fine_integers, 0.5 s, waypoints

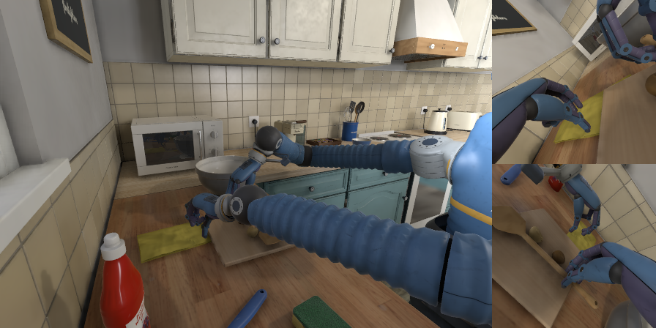R 702 -403 54, 0 -1 -100, 99 15 0, 9, tips 15 35 144, 23 59 142, 6 58 142, -11 56 137. L 869 -331 49, 25 -43 -87, -43 75 -50, 30, tips 15 -19 144, 24 -64 142, 6 -64 142, -8 -32 71. Camera 961 269 416, -35 -89 -29, -93 37 -1
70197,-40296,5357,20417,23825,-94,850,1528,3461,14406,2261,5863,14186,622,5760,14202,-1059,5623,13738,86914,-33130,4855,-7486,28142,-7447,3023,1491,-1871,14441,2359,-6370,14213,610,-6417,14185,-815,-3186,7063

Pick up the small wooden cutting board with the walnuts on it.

70284,-40383,4121,20079,23974,-247,0,1600,4926,14204,2172,5135,13923,596,5331,14038,-1048,5397,13660,85773,-33263,3276,-7612,28111,-7427,2981,1476,-1817,14404,2339,-6432,14207,609,-6432,14191,-813,-3185,7072
